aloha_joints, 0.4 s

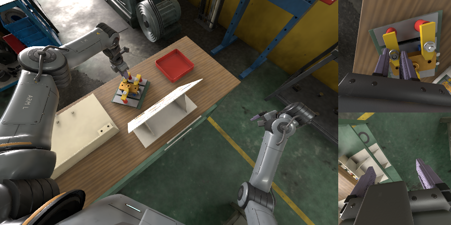R joints 25 12 -1 87 28 -115 17, 542 -360 126, 0 0 -100, -74 -67 0, 94. L joints 86 39 -114 45 -68 16 -98, 591 474 101, 0 0 -100, -31 -95 0, 25. Torso joints 571. Base. Camera 212 20 778, 34 13 -93, 37 -93 0
[1.492, 0.686, -1.988, 0.788, -1.185, 0.279, -1.718, 0.27, 0.429, 0.213, -0.010, 1.523, 0.492, -2.003, 0.301, 1.00, 0.571, 0.000, 0.000, 0.000]

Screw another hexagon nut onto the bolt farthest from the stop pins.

[1.407, 0.697, -1.749, 0.725, -1.285, 0.127, -0.900, 0.27, 0.430, 0.213, -0.010, 1.523, 0.492, -2.003, 0.301, 1.00, 0.571, 0.000, 0.000, 0.000]
